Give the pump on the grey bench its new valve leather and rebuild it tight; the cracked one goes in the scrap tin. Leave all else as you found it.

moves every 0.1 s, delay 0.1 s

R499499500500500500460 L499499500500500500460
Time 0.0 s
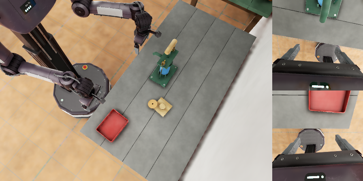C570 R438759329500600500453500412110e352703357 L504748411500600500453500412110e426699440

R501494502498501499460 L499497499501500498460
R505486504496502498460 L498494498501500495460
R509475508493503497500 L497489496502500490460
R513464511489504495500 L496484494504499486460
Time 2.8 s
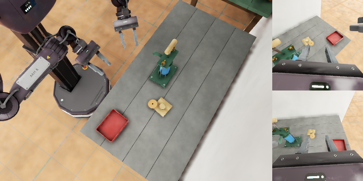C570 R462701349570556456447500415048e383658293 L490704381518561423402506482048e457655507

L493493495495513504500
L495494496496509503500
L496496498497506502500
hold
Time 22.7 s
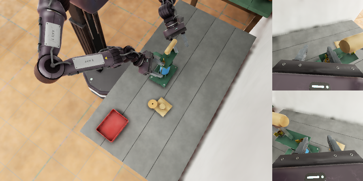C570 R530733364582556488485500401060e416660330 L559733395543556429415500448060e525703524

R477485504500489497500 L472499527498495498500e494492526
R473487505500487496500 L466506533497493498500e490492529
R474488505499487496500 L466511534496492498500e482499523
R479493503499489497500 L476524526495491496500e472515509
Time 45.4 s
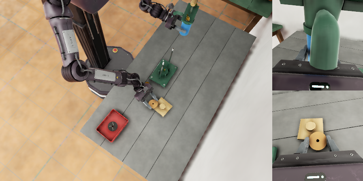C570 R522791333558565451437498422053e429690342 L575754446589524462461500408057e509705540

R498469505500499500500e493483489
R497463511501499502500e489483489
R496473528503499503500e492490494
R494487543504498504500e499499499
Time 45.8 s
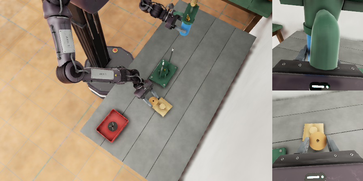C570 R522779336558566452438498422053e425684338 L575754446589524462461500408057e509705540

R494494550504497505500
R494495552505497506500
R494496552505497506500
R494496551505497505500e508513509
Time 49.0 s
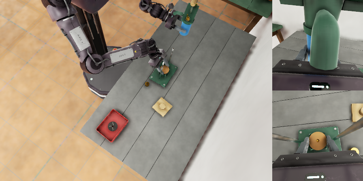C570 R541781386551580469444503417053e444701357 L575754446589524462461500408057e509705540

R498512501500500500512
R498507500
hold
hold
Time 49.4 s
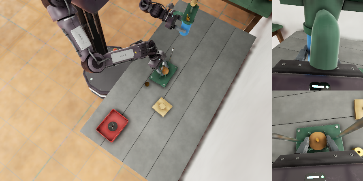C570 R541785387551580469444503417053e445702358 L575754446589524462461500408057e509705540

hold
hold
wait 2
R498490500
R498481500
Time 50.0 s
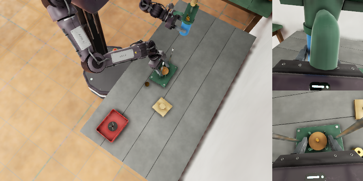C570 R541785387551580469444503417065e445702358 L575754446589524462461500408057e509705540

R495476502
R489476505e494497494
R477483513
R466493517499499499493
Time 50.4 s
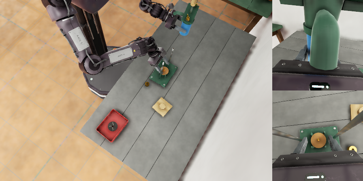C570 R539776388551580469444503417065e442701356 L575754446589524462461500408057e509705540

R460503503498496498500
R462509484497493496500
R467514470497490496500e492465471
R471515464497489496500
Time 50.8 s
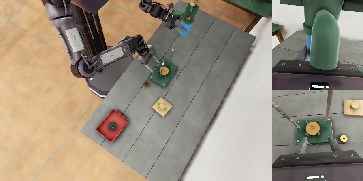C570 R524776389555578470449503414065e436694347 L575754447589524462461500408057e509705540

R473514464496490495493
R474513467497491496500
R480509474498493497493e480495493
R486506483498495497500e481503498
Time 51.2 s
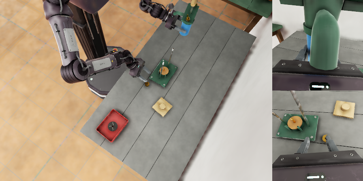C570 R513783373564573476463501407051e430683338 L575754446589524462461500408057e509705540

R492503492498498498497e489504500
hold
R499500500500500500500
hold
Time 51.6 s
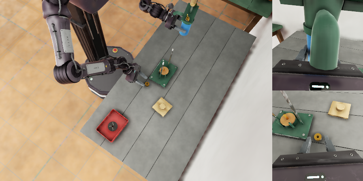C570 R509785368567571477468500405041e425684338 L575754446589524462461500408057e509705540

R499499500
hold
R501503500
R504508499
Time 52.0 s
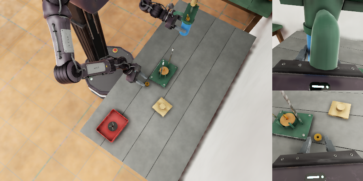C570 R509785368567571477468500405041e425684338 L575754446589524462461500408057e509705540

R506511498
R507512497
R506510498
R503508498500500500460
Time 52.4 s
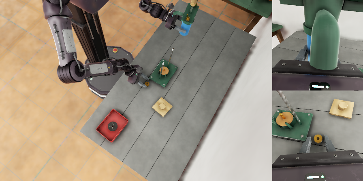C570 R513789367567571477468500405041e428687340 L575754446589524462461500408057e509705540

R501505499
hold
hold
hold
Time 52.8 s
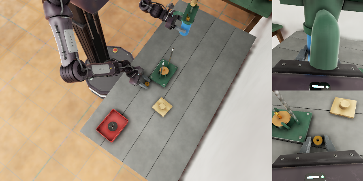C570 R514792367567571477468500405041e429688341 L575754446589524462461500408057e509705540

hold
hold
hold
hold
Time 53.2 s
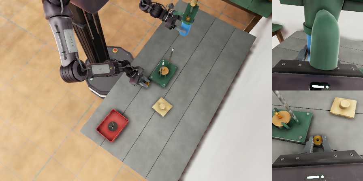C570 R514792367567571477468500405026e429688341 L575754446589524462461500408057e509705540

R499490500
R499479501e497488493
R500467504500501500500e495483490
R503460510500503500500e496486492
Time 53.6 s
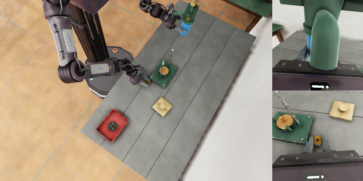C570 R514786367567571477467500405026e428686339 L575754446589524462461500408057e509705540

R511469524500507500500e509500502
R517483538500510500500e524517514
R520490546500511499500e531527523
R521492544500512499500e529530528
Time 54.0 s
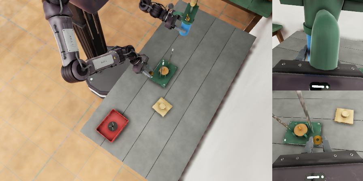C570 R520775380563571470457500410026e432685340 L575754446589524462461500408057e509705540

R523495534500510500500e524528529
R525497520500507500500
R525500502500504500500
R524503489
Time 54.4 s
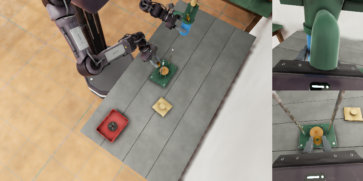C570 R532773392559571461445500417026e442697352 L575754447589524462461500408057e509705540

R521503485
R516502487
R508500494
hold
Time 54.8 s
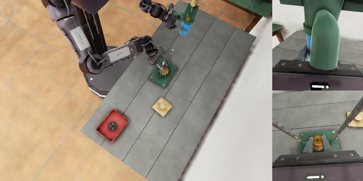C570 R541775386558571461444500417026e444700356 L575754446589524462461500408057e509705540

R498498500
hold
hold
R498502500
